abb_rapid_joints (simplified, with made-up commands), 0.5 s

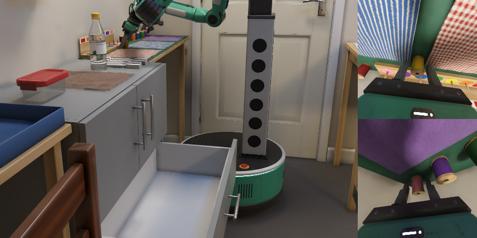R joints 9 18 10 90 4 -67 19, 619 -502 824, 52 -28 -81, 47 88 0, 46. L joints 40 22 -74 98 18 -80 71, 564 44 822, 46 0 -89, -1 100 0, 49. Torso joints 748. Base. Camera -172 2040 1127, 21 -92 -32, -98 -22 0
T_ROB_R: MoveAbsJ [8.8,17.9,10.1,90.3,4.4,-67.4,19.1], v10, fine, tool0;
T_ROB_R: g_MoveTo 46.0;
T_ROB_L: MoveAbsJ [40.0,22.2,-73.7,97.7,18.1,-80.5,71.2], v10, fine, tool0;
T_ROB_L: g_MoveTo 49.0;
Set_torso [748.4];
Set_base [0.0,0.0,0.0];

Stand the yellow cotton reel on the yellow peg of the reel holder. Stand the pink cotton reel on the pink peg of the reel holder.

T_ROB_R: MoveAbsJ [8.8,17.9,10.1,90.2,4.6,-67.5,19.1], v10, fine, tool0;
T_ROB_R: g_MoveTo 34.0;
T_ROB_L: MoveAbsJ [39.8,22.3,-73.7,98.1,17.6,-80.3,71.4], v10, fine, tool0;
T_ROB_L: g_MoveTo 33.9;
